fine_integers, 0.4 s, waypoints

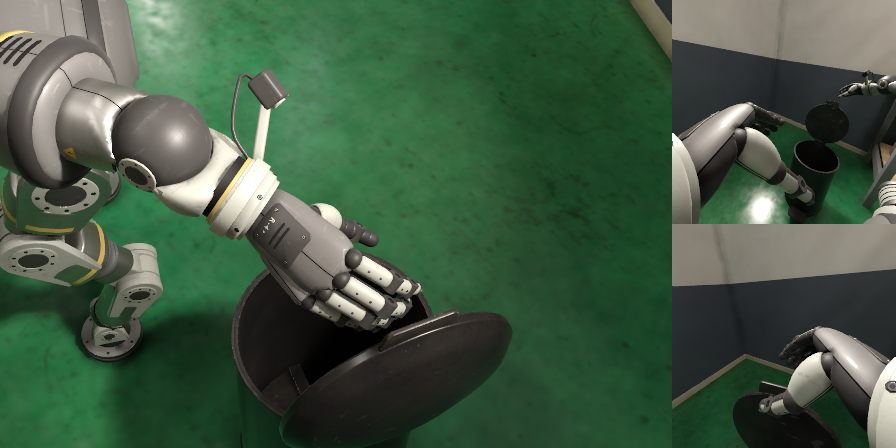R 435 -528 675, 76 -1 -65, 17 -96 22, 54, tips 13 2 104, 18 69 105, 3 69 105, -10 69 102, -24 71 92. L 406 46 679, -35 -73 -58, -81 55 -21, 81, tips 13 10 103, 18 -89 104, 3 -89 105, -11 -90 102, -24 -88 86. Camera 272 -863 1236, 19 55 -81, 97 -25 5
43525,-52821,67479,27121,3826,12484,5409,1265,226,10426,1751,6924,10535,336,6866,10485,-1014,6898,10246,-2377,7113,9235,40604,4571,67894,9641,-20907,7571,8060,1260,1031,10331,1775,-8900,10427,333,-8949,10526,-1056,-9013,10209,-2359,-8788,8574

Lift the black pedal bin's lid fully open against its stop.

42274,-44628,68094,27153,3855,12370,7562,1266,-824,10376,1755,8011,10538,336,8066,10492,-1015,8095,10254,-2254,7921,9015,40596,4552,67907,9642,-20908,7572,8060,1260,1028,10332,1776,-8898,10428,333,-8947,10526,-1057,-9014,10208,-2359,-8786,8575
